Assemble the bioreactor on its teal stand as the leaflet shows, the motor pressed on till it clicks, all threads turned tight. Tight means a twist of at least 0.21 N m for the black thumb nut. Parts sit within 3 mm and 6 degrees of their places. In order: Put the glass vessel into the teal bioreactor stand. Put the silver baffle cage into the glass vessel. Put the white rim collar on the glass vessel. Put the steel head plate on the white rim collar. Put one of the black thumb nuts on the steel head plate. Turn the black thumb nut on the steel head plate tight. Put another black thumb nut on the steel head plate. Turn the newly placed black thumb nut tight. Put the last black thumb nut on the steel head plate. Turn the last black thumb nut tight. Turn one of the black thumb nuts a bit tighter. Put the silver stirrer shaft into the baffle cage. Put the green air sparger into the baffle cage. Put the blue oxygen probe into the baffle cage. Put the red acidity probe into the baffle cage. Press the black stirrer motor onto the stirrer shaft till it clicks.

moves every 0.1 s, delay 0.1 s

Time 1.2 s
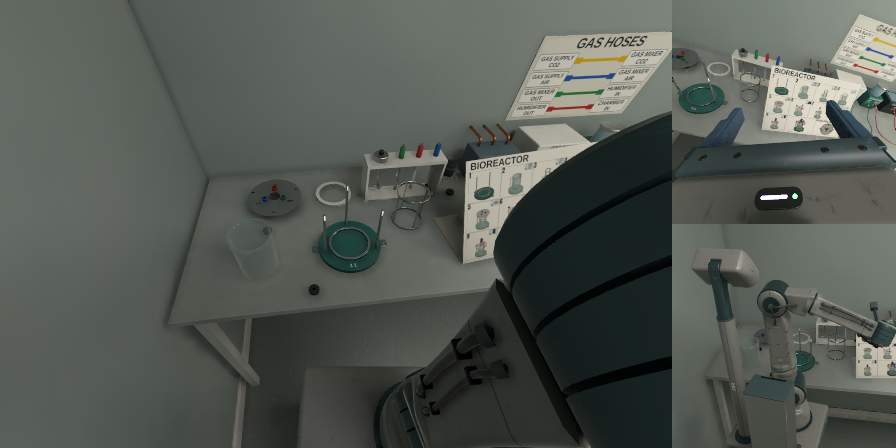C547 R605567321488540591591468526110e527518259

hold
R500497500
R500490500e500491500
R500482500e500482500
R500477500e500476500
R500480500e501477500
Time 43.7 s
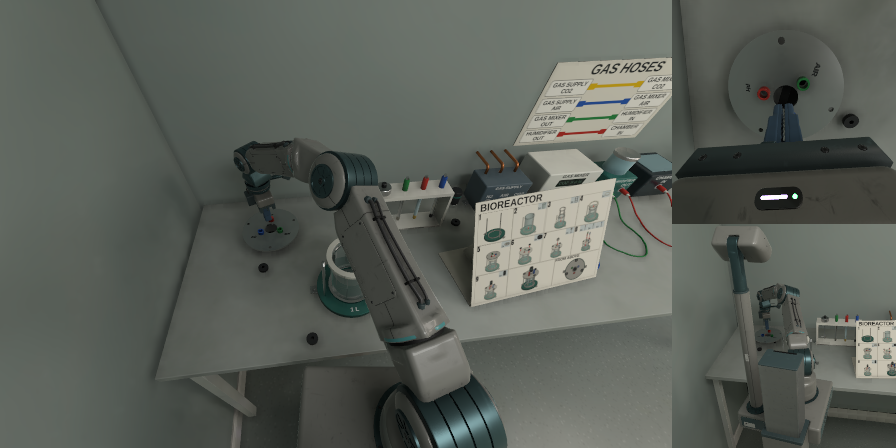C547 R441666402500600500547500412002e499577344

R502531499
R501527499
R501521500500499500500
R500511500
R500504500500500500529
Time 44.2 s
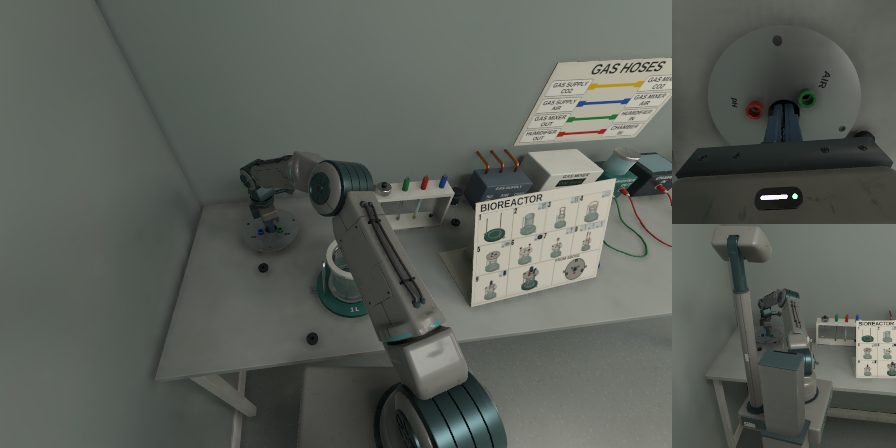C547 R441679401500600500548500412002e499582345

R500500500500501500500
R500499500500502500500
hold
hold
hold
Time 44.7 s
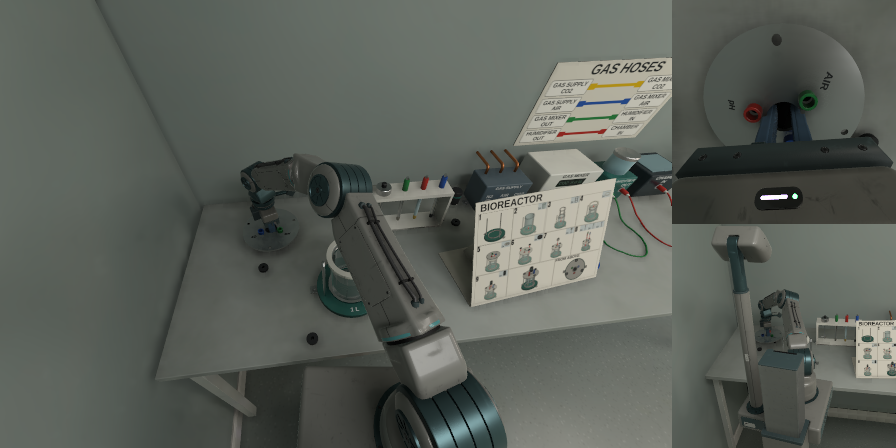C547 R441679401500600500547500412017e498582345

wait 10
R500497500
R501486499500502500500
R504472496500506500500
R511458489501516500500
R518455481501526500500e518453484
R523458476500534501500
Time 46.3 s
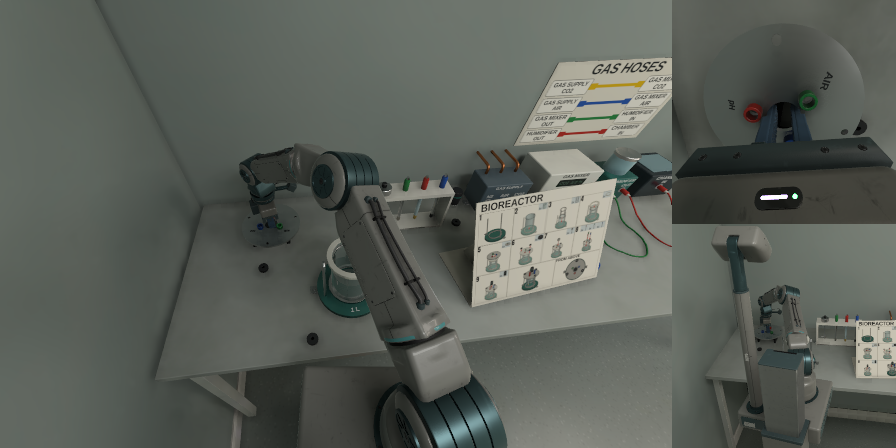C547 R445667397500600500528500404017e502570341

R524463474500536501500
R525465473500537500500
R524465473500536500500
R523464474500536500500
R524465473500536500500
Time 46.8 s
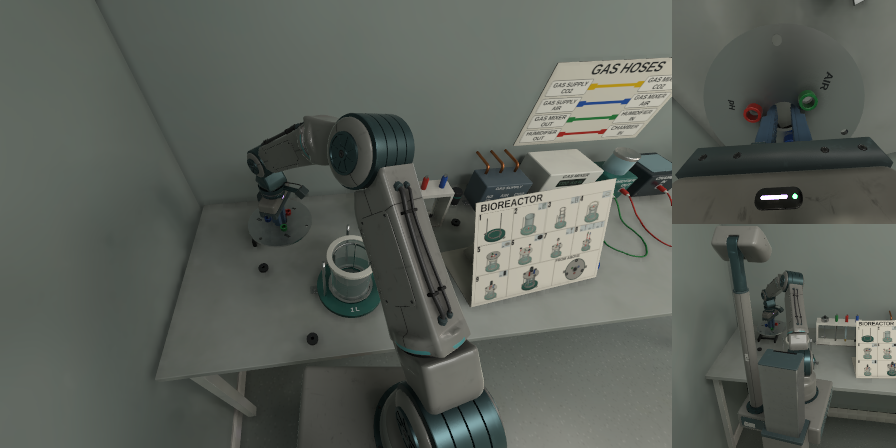C547 R455653386500600500472500404017e509553332

R524466473500537500500
R524467473500536501500
R525470473500536501500
R527473471500536500500
R528478470500536500500
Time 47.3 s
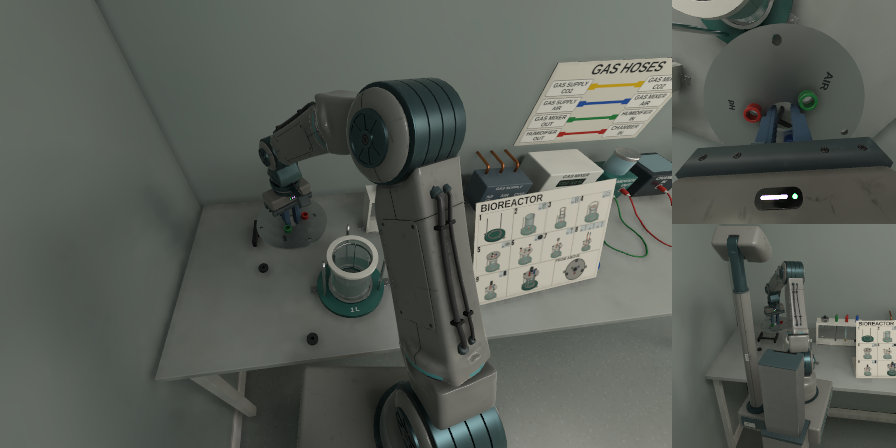C547 R469638372500600500416500445017e516533311

R528482470500536500500
R530488469500536500500
R531492468500536500500
R533495467500536500500
R534496468500536500500
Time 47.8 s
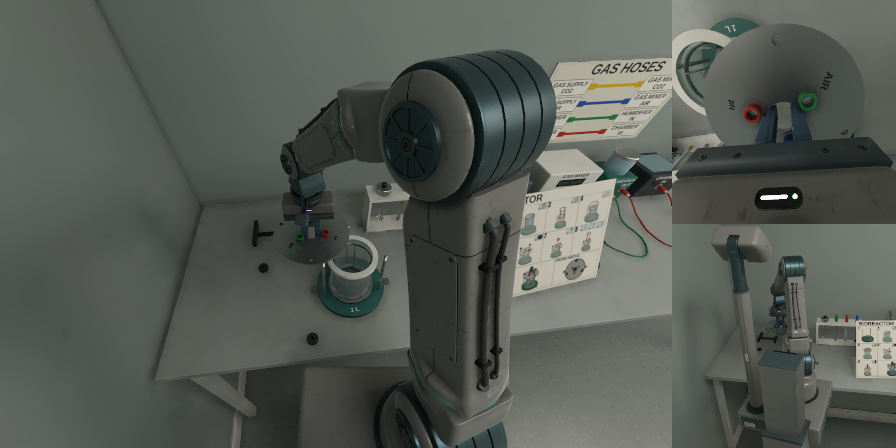C547 R484634356500600500400500506017e522524294

R536496470500536500500
R537496473500536500500
R539497476500536500500
R540499478500535500500
R540500481500533500500
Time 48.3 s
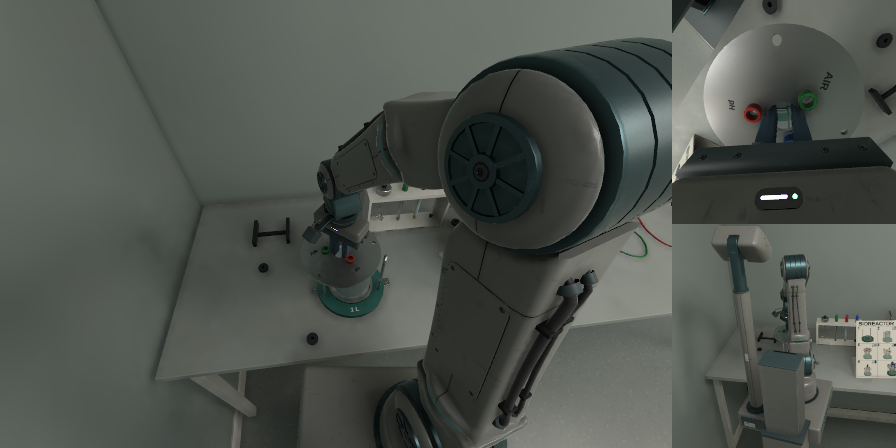C547 R501634345500600500420500559017e528520282

R536501483500531500500
R529500487500525500500
R520499490499517500500
R511497495500509500500
R504497498500503500500
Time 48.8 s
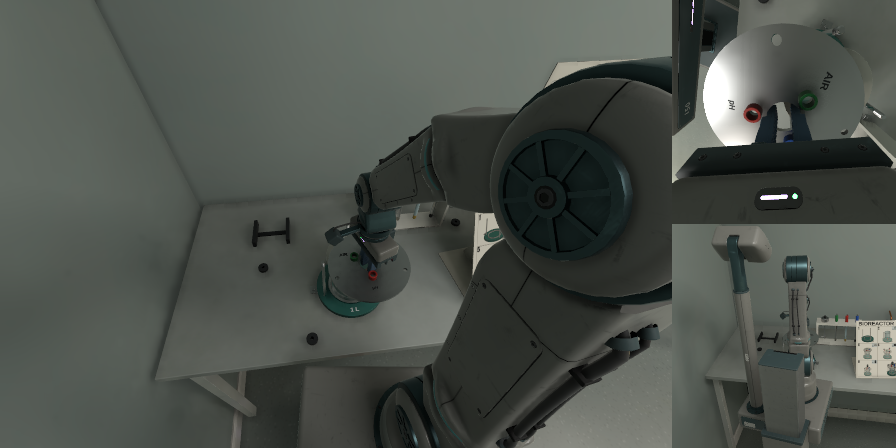C547 R516636338500600500453500589017e533518273

hold
hold
hold
hold
R494498509
R488499518
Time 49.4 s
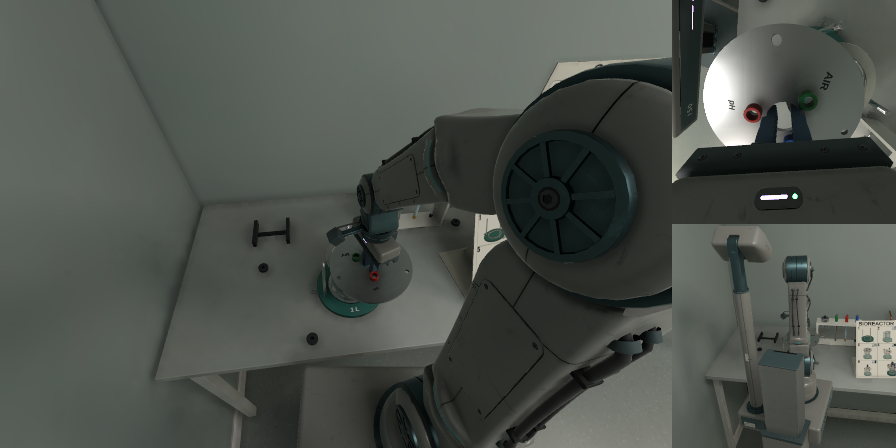C547 R516636339500600500453500589017e532518275

R482501528500499500500
R481502529
R483501526500499500500
R487499520
R493498511
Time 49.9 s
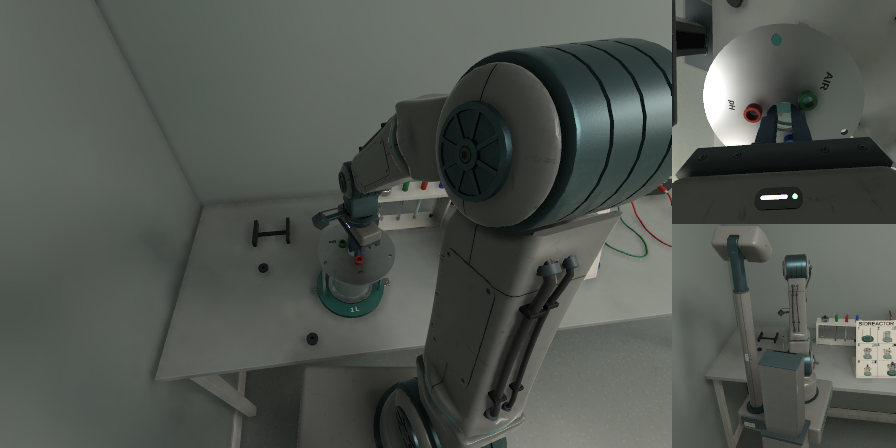C547 R507638351500600499452501588017e528521287

hold
R500496499
hold
hold
R501498499
R501499498
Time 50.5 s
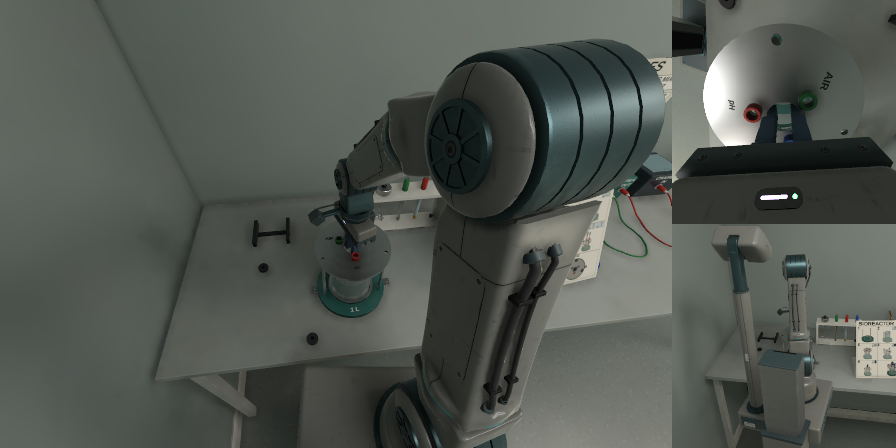C547 R506638353500600500452500588017e527521289

R501501498
R501502499
R500503499
R500503500
hold
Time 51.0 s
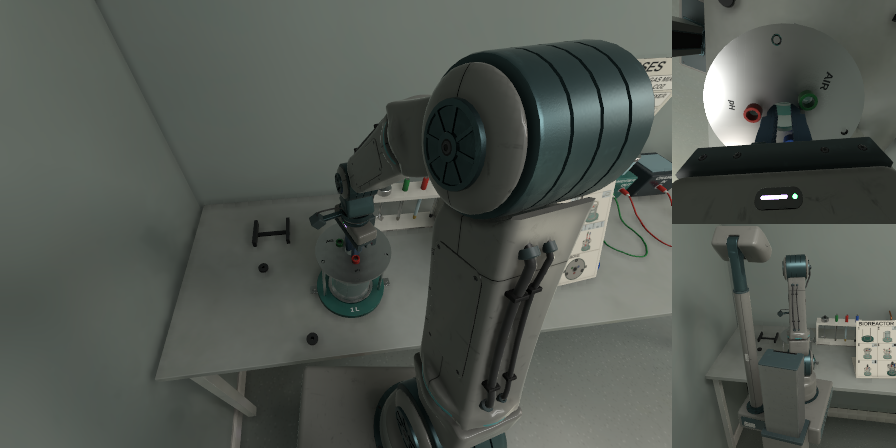C547 R507641352500600500452500588017e527522290

hold
hold
hold
hold
R501500499
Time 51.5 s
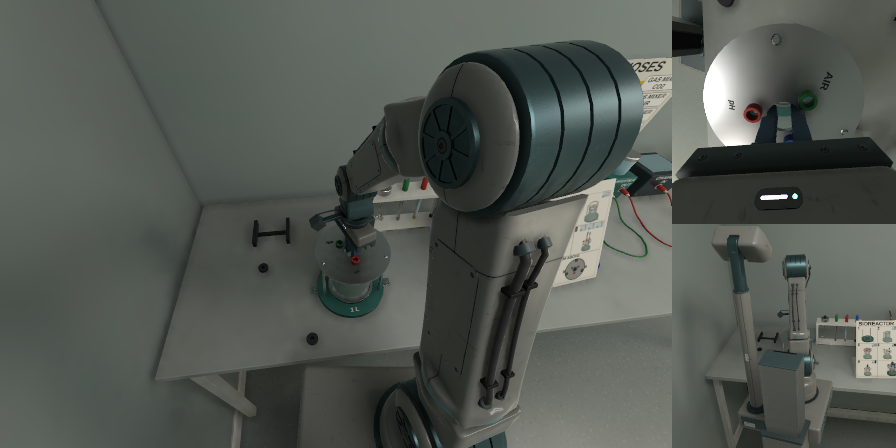C547 R506642352500600500452500588017e526522291

R501503499
R501506499
R500505500
R500505499
R500504500
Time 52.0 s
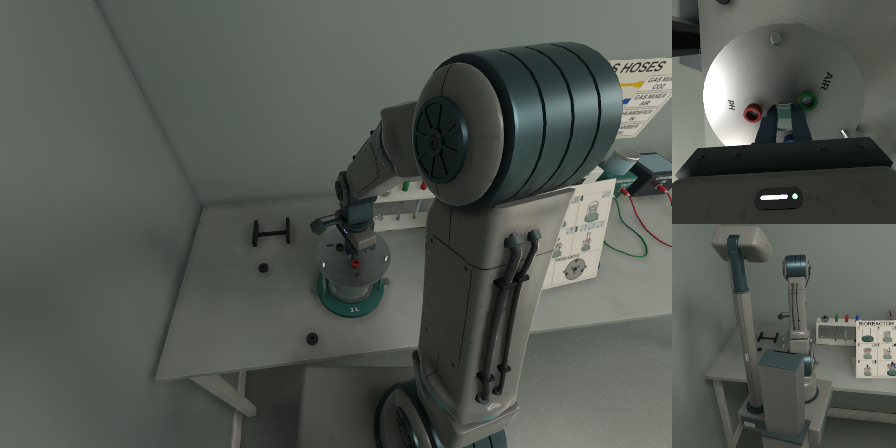C547 R507646352500600500452500588017e526523293

R500504500
hold
hold
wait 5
R500503500501499499491
hold
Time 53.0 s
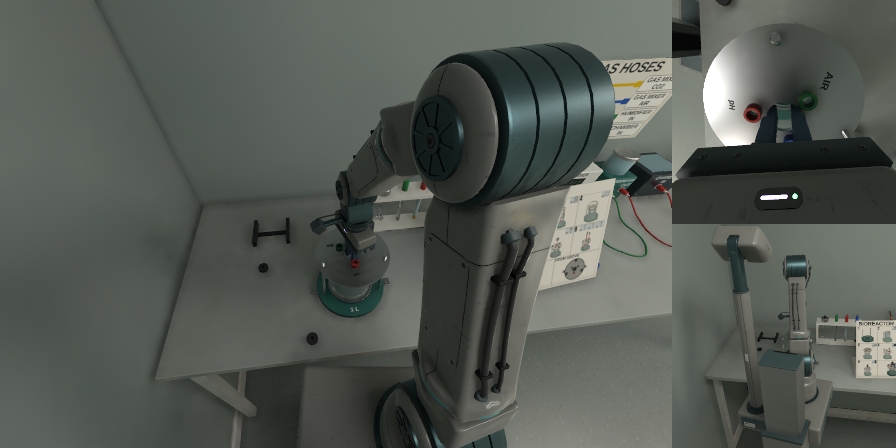C547 R506646352499600499452501588017e526523294

hold
R501501499501500500500
R501494499
R500481499
R494469501500496500505
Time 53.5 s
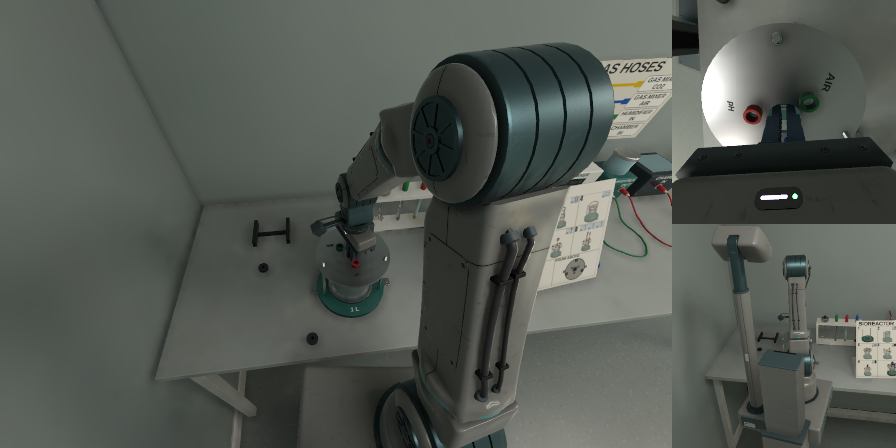C547 R507645352500600500452500588007e526522292

R481464504500488500500
R464471508500477499510
R447487512500465499500
R436500514500457499510
R432503516500454500500
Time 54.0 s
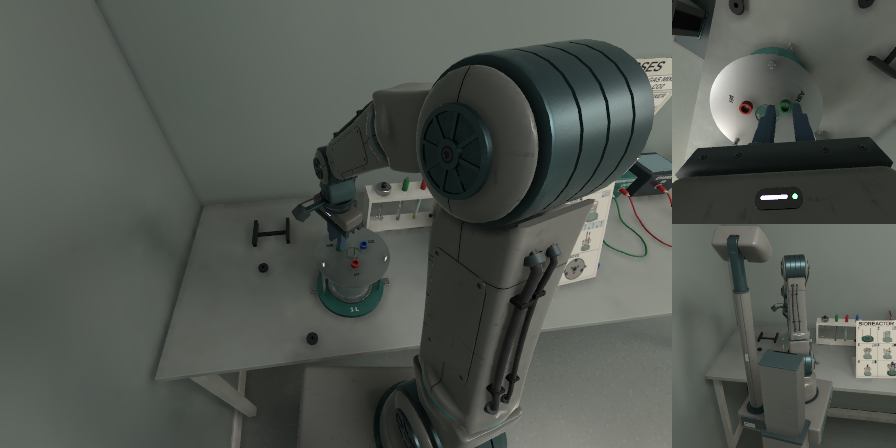C547 R491633356500600500423500564032e522523293

R432505515500454500508
R435511514500453500500
R440524513500452500504
R448539512500452500500
R457550510500454500500
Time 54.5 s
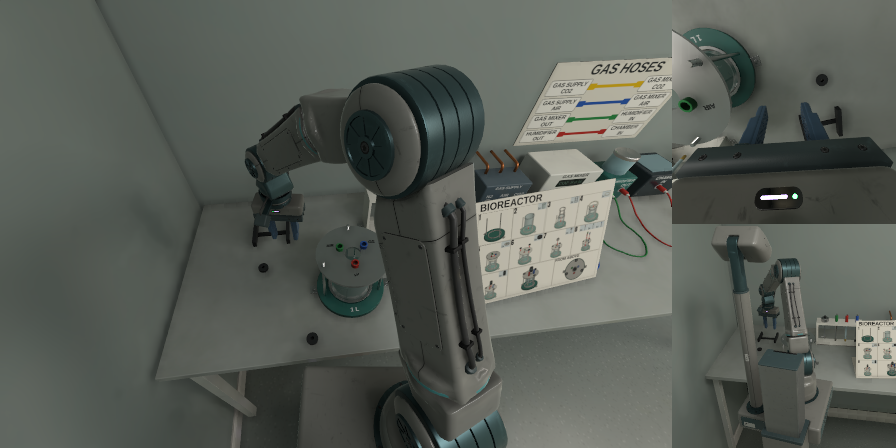C547 R458640362500600500401500488044e509534310

R463553509500457500500
R469547507500463500500
R477536505500472500500
R486523504500482501503
R494511502501491501500
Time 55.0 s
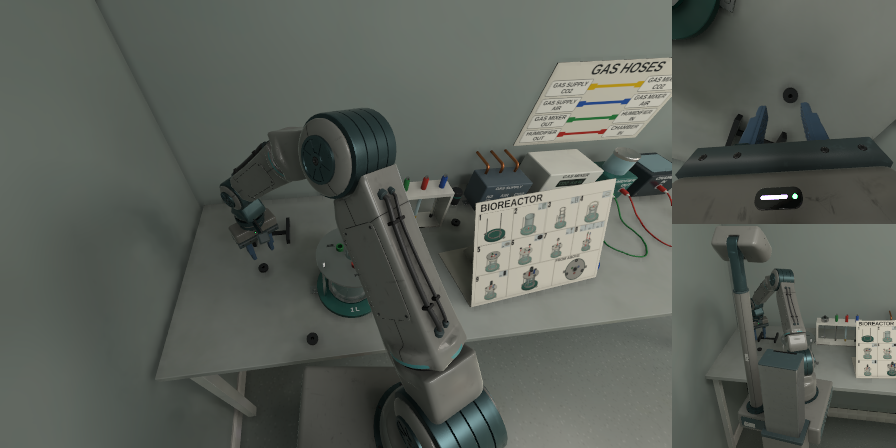C547 R443661365501600499425500434044e500548323

R499503501
hold
hold
hold
hold
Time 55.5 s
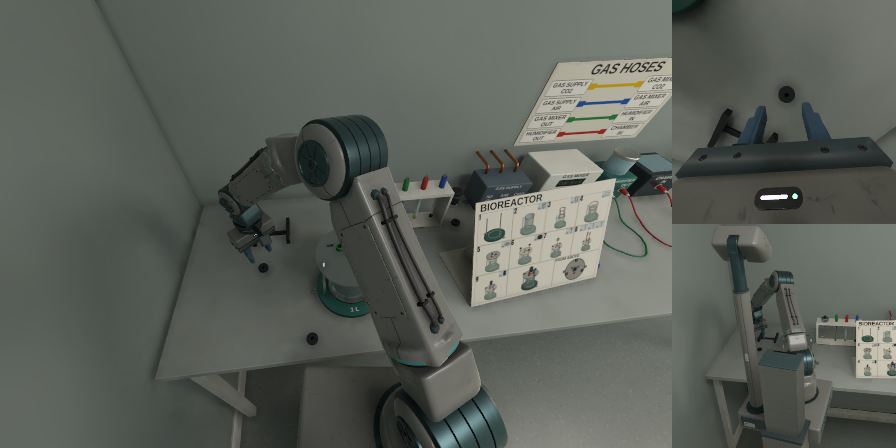C547 R441664365500600500430500428047e499550325

R500510500
R499522500
R498534499
R497536499
R498531499
R499523500
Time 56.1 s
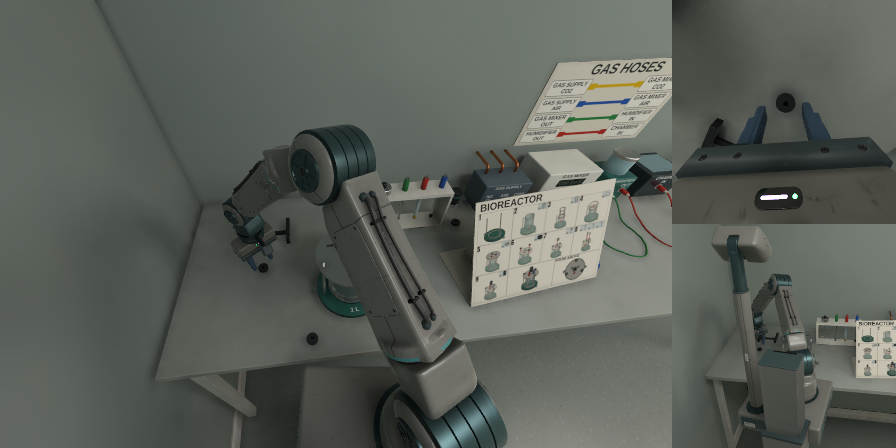C547 R441677365500600500430500428047e494558329

R500512500
R500505500
hold
R500500500500500500477
hold
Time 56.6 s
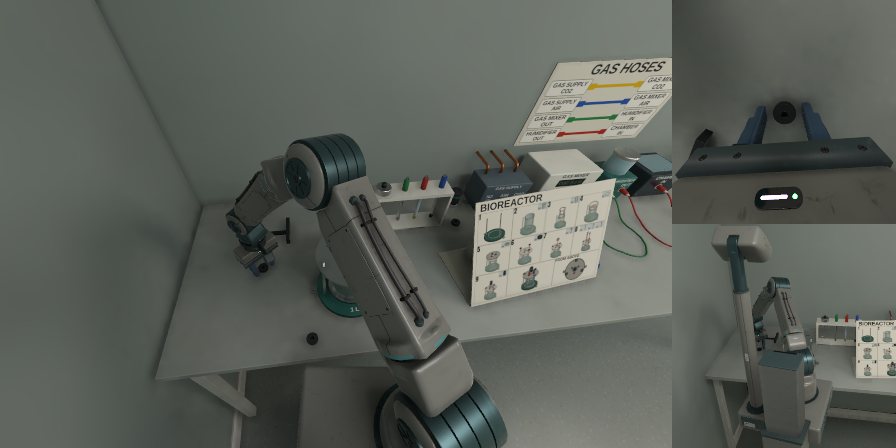C547 R440681365500600500430500428047e493560330

hold
R501499500
hold
R500499500500500500494
R500500500
hold
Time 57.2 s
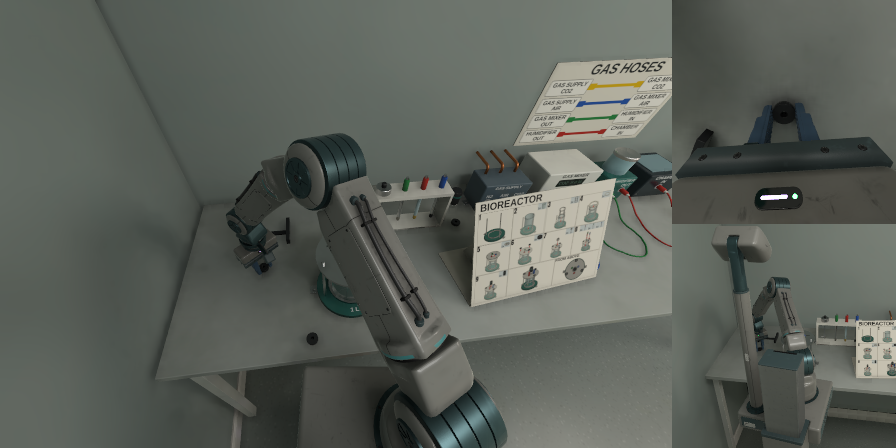C547 R440681365500600500430500428029e493560330

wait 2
R501485500500499500500
R503470500500495500500
R510453501500481500500
R518446501499466499500
R524443502499454499500
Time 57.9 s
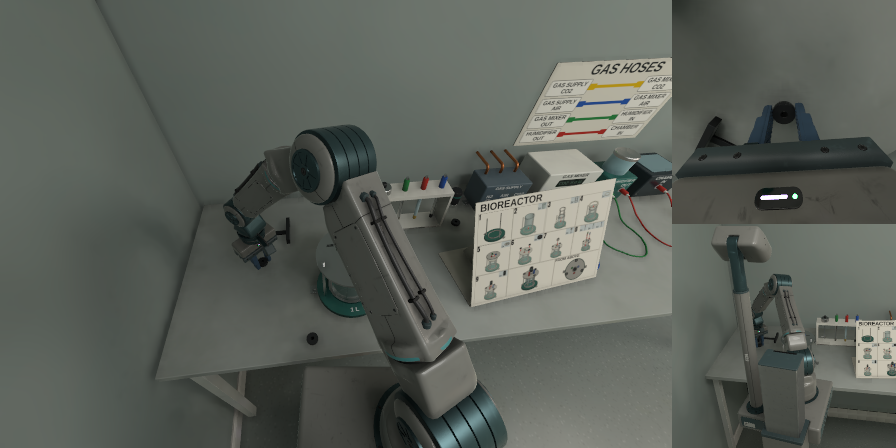C547 R443668365500600501443500418029e501551327

R528444502499449499500e546475494
R530447502499446499500
R531449503499445499500
R534456503499444499500
R540465504499445499500
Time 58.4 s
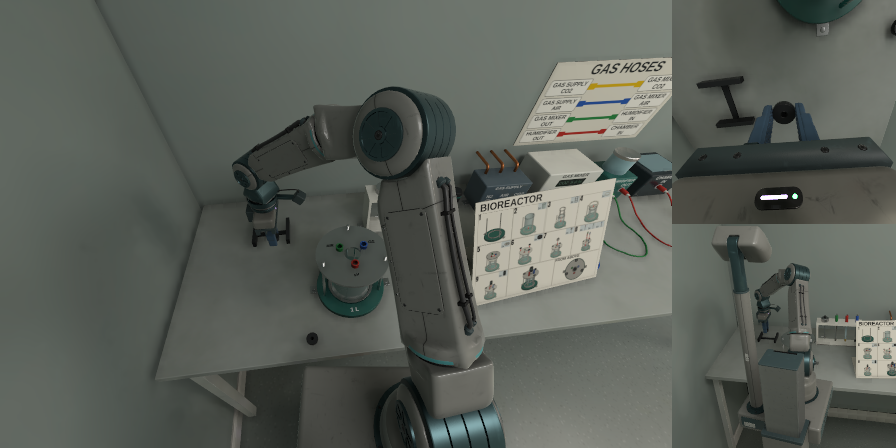C547 R455643367500600500519500402029e519541323

R550480505499445499500
R557493506499445499500
R561499506499444499500e550498494
R561497506499445499500e552501493
R559494505499447499500
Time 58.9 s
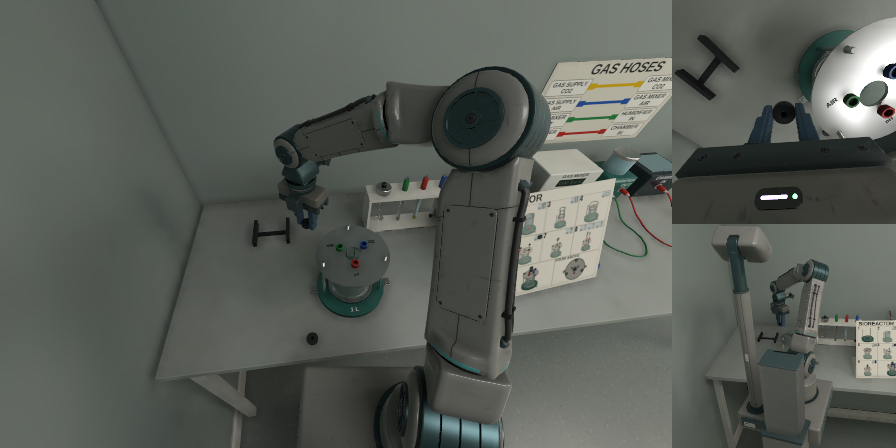C547 R483633370500600500595500468029e547536318

R553494505499452500500
R539500504499464500500
R525507503499477500500
R511507501500489499500
R503504500500496499500
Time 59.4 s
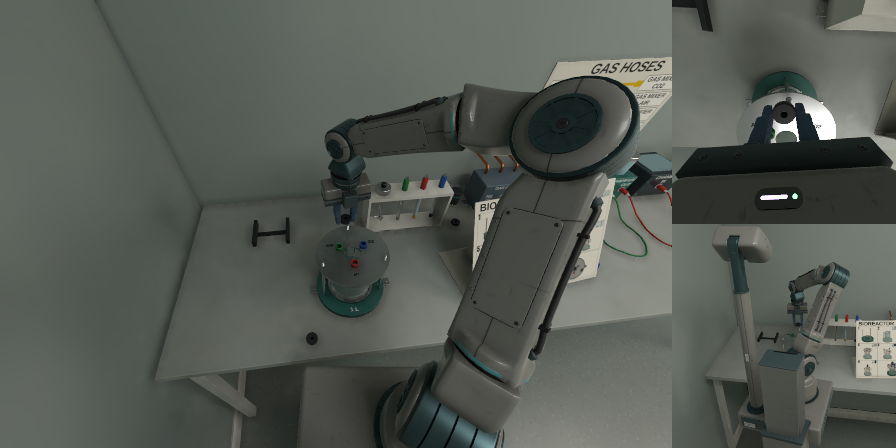C547 R503633372500600500595500530029e561538316

hold
hold
hold
R500506501
R501511501
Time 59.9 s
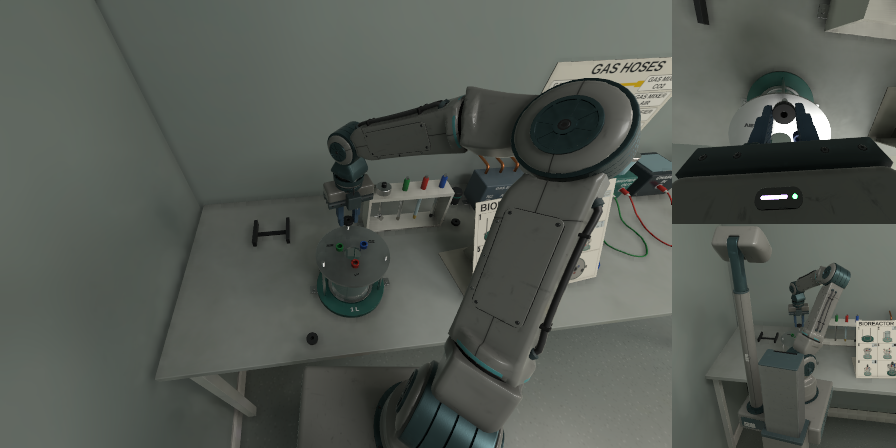C547 R504633372500600500595500532029e561538317

R501510501
hold
hold
hold
R500500500
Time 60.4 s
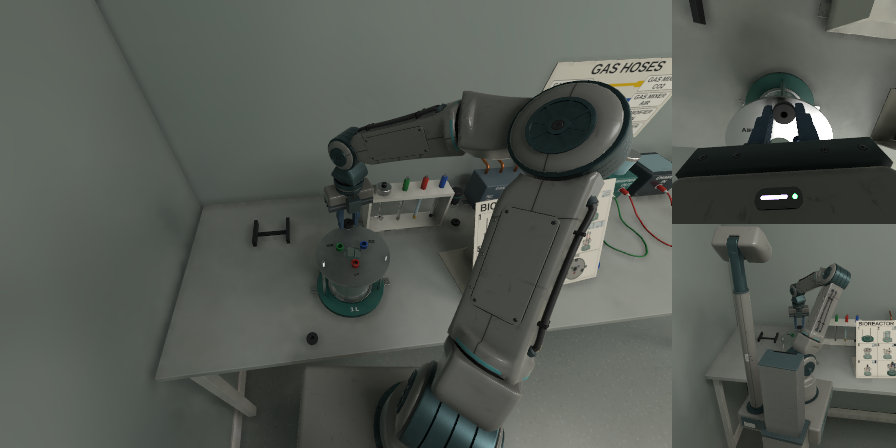C547 R504636373500600500595500532029e561539318

R500502500
R500506500
R500508500500512500500
R500505500500533501500
R500501500501550500500
R500501500501558500500
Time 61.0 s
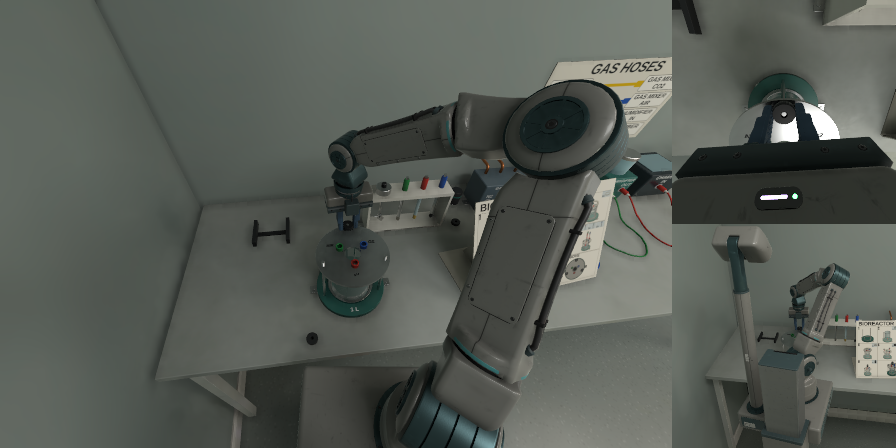C547 R504638373500600500599500513029e559539318

R500500500501559500500
R500500500501559500500
R500500500501558500500
R500500500501558500500
R500500500501558500500
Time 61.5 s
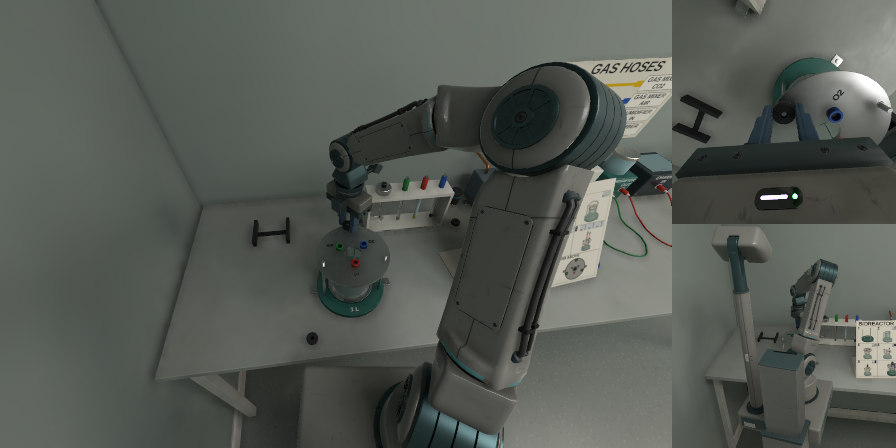C547 R504639373500600500557500418029e547532312

R500500500501559500500
R500499500501559500500
R500499500502558501500
R500499500502558501500
R500499500502558500500
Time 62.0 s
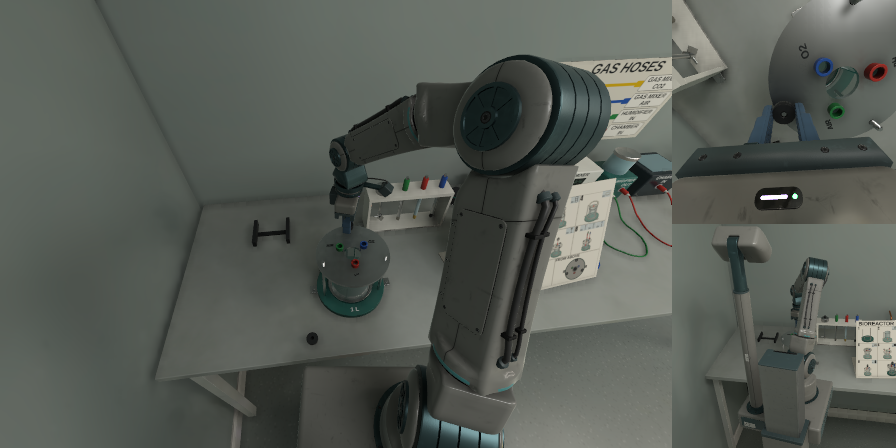C547 R504639373500600500461500408029e539529309

R500499500501559500500
R500499501501559500500
R500499501501558500500
R500499501501558501500
R500498501501558501500
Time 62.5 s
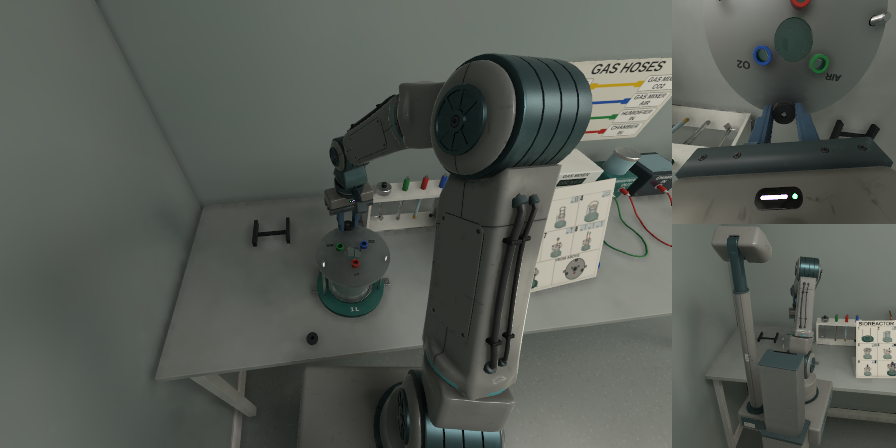C547 R504639373500600500401500484029e532528307

R500498501501559500500
R500498501501559500500
R500498501501559501500
R500498501501558501500e493498497
R500498500501558501500
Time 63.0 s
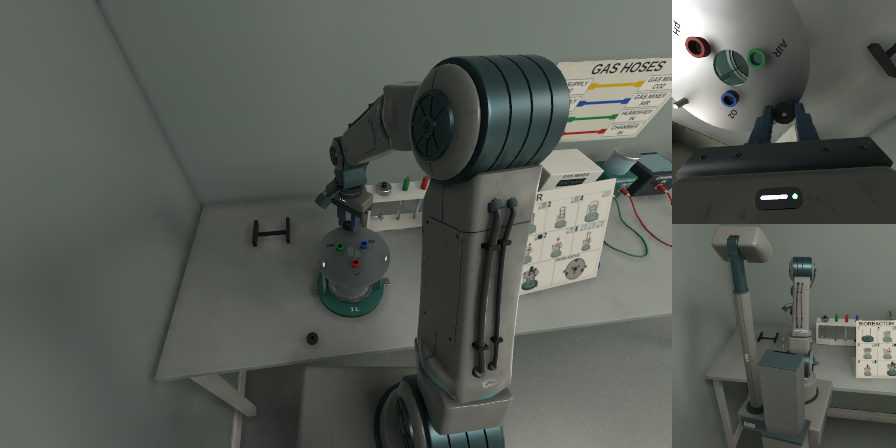C547 R504639373500600500434500575029e527528305

R500498500501559500500
R500498500501559500500
R500498500501558501500
R500498500501558501500
R500498500501559501500
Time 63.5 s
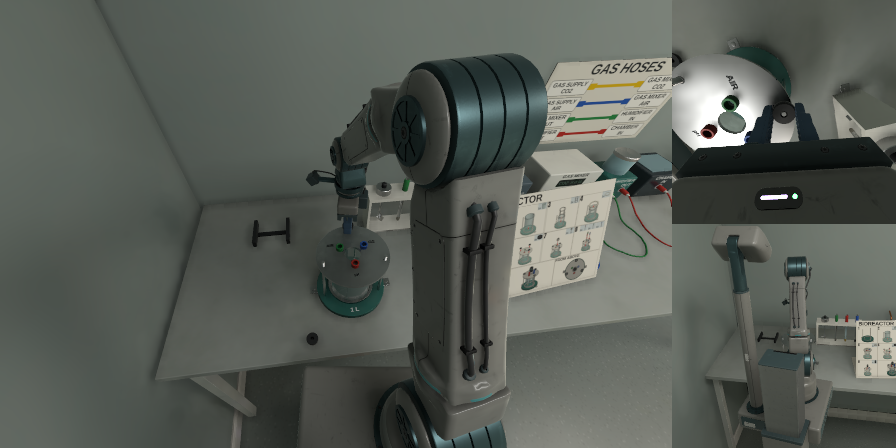C547 R504639373500600500528500596029e522528303

R500498500501559500500
R500498500501551500500
R500498500501538500500
R500498500501523500500
R500498500500511500500
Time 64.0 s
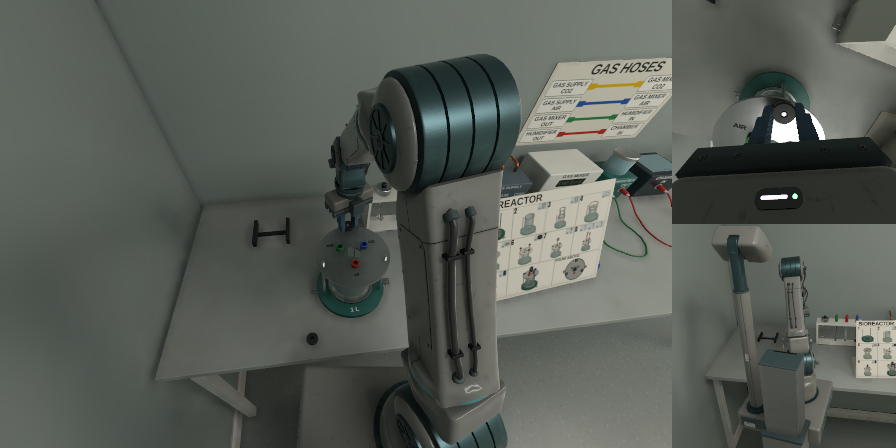C547 R504640373500600500590500544029e518528302

hold
hold
R500498500500500500513
hold
hold
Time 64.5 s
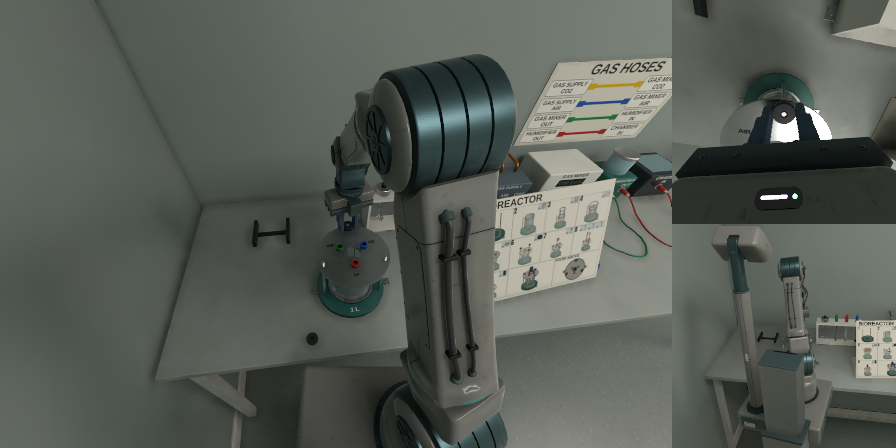C547 R504639373500600500592500538042e518528302

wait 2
R501499500
R501499500500496500500
R501499500500477500500
R500500500500457500500
R500499500500445500500
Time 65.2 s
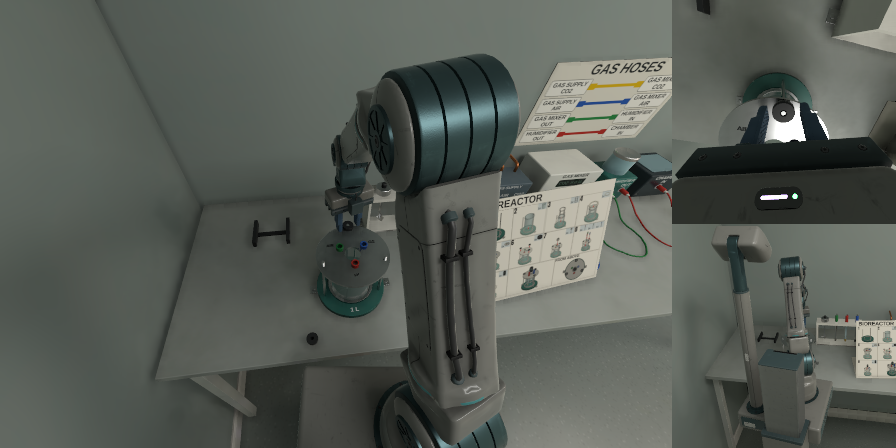C547 R504639373500600500588500548042e518528302

R500500500500442500500
R500500500500442499500
R500500500500442499500e513500504
R500500500499442500500
R501500500499442500500
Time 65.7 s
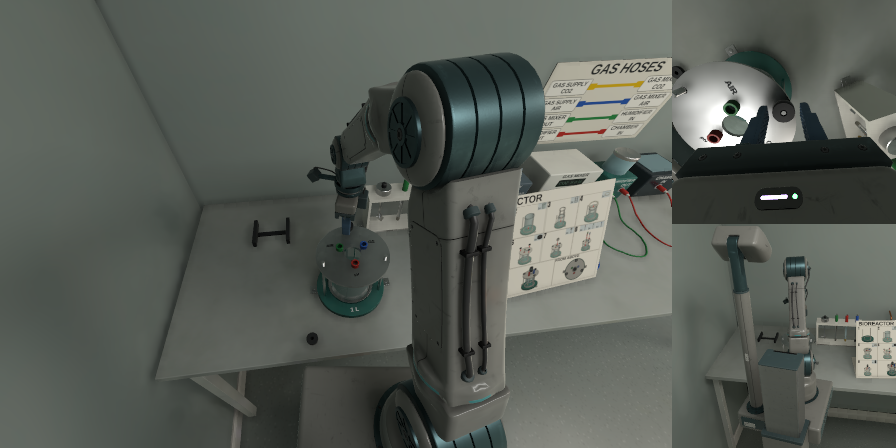C547 R504639373500600500499500600042e525527304

R500500500500442500500
R500500500500442499500
R500500500500442499500
R500500500499442499500
R500500500499441500500
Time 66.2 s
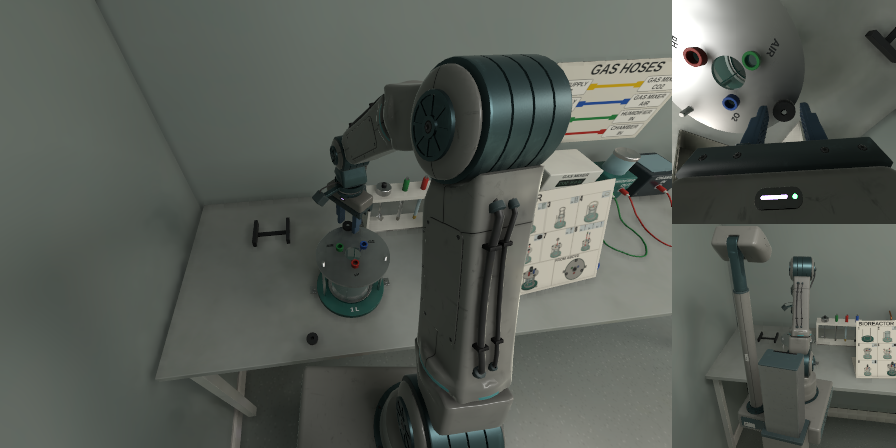C547 R504639373500600500415500553042e530528305

R500500500499441500500
R501500500499442500500
R500500500500442499500e514503504
R500500500500442499500
R500501500499442500500
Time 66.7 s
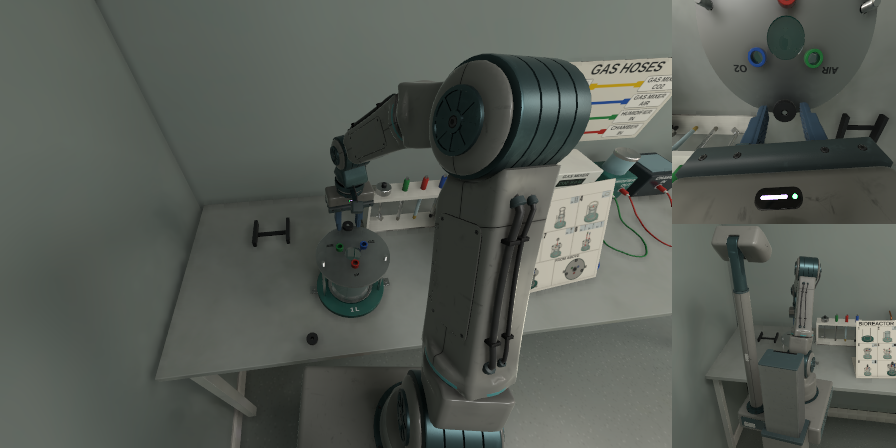C547 R504638373500600500410500456042e536529307

R500501500499442500500
R500500500499442500500
R500500500500442499500
R500500500500442499500
R500501500499442500500
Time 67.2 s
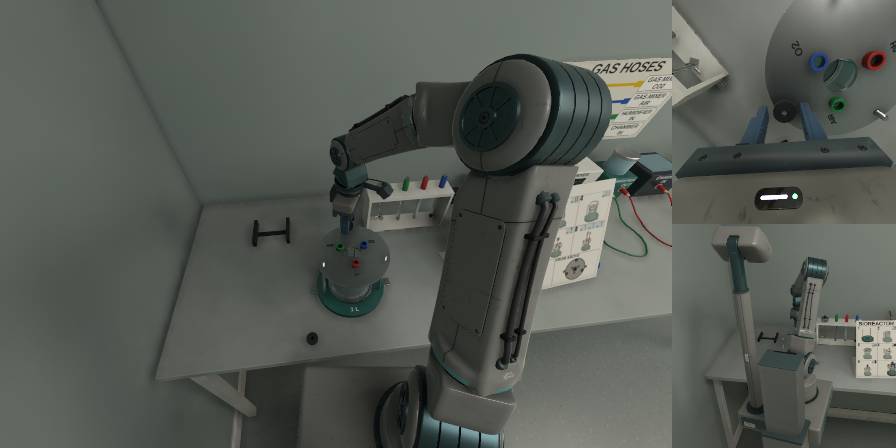C547 R504638373500600500488500401042e542530310

R501500499499442500500e519506508
R501500500499442500500
R500500500500442499500
R499501500499442499500
R499501500499442500500
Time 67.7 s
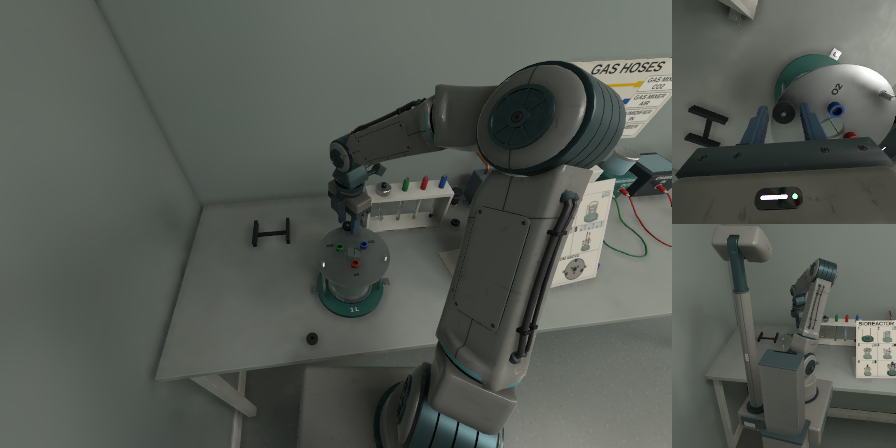C547 R504639373500600500577500437042e551534314

R501501500499442500500
R501500500499442500500e524514510
R500500500499442500500
R500500500499444500500
R500501500500455500500
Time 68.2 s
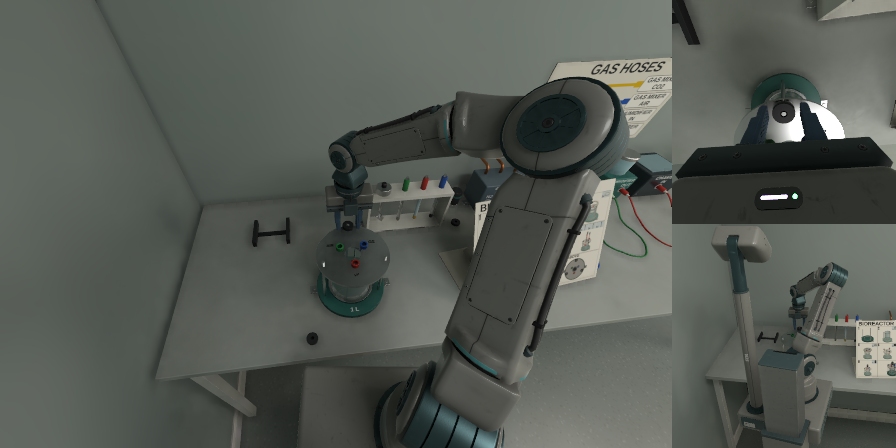C547 R504638373500600500595500531042e562541320

R500500500500469500500
R499500500500484500500
hold
hold
R500500500500501500481
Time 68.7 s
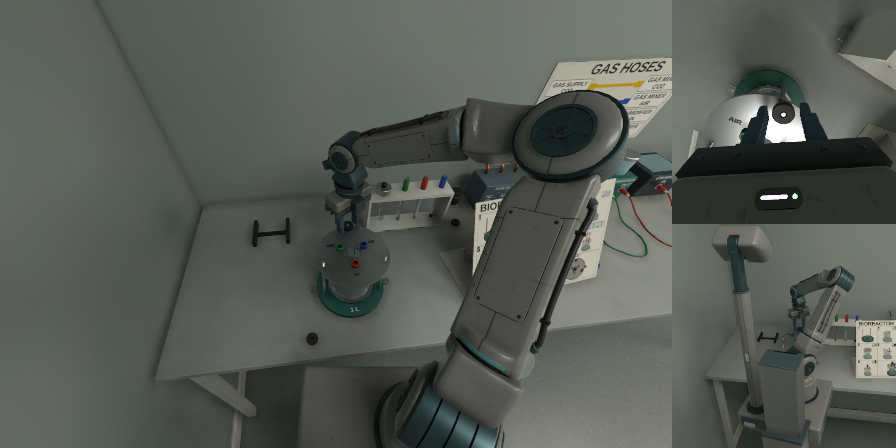C547 R504638373500600500576500564042e565543321

hold
hold
R501500500
R501500500500504500500
R501500500500522500492
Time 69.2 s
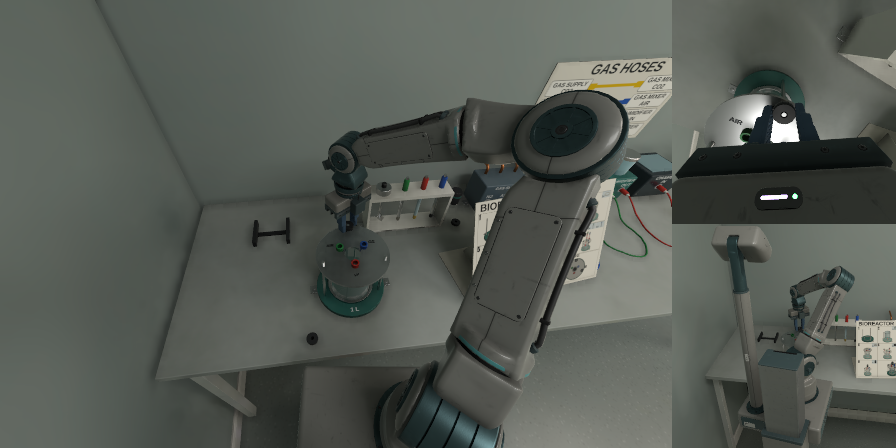C547 R504638373500600500578500563029e565543321

R501500500500543500500
R501500500501556500500
R501500500501559500500
R501500500501558500500
R501499500501558500500
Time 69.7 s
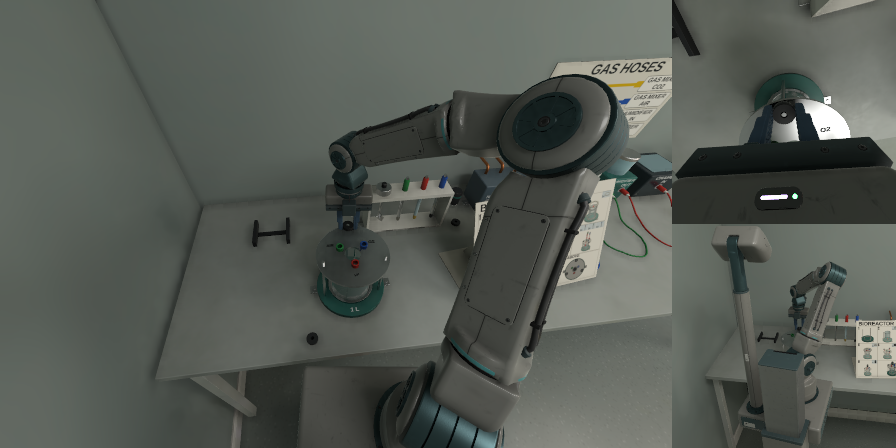C547 R504639373500600500598500481029e555536316

R500499500501558500500
R500499500501558500500
R500499500501558500500
R500499500502558500500
R500499500502558500500
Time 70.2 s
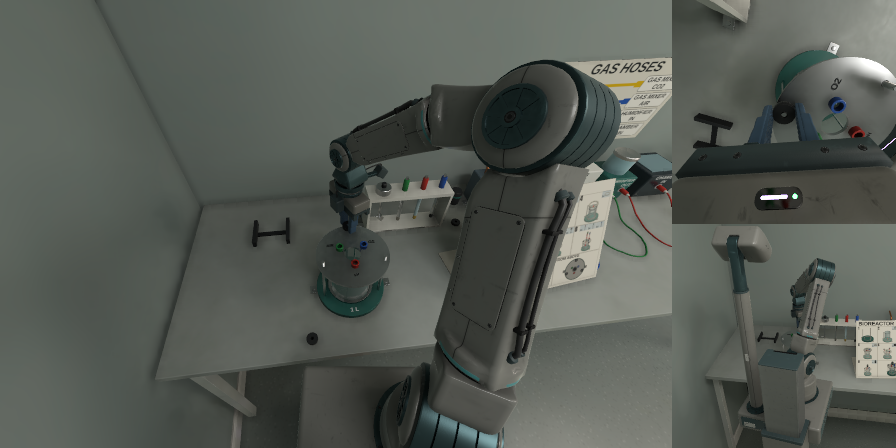C547 R504639373500600499537499407029e545532312

R500498500502558500500
R500498501502559500500
R500498501502559500500
R500498501502558500500
R500498501502558500500
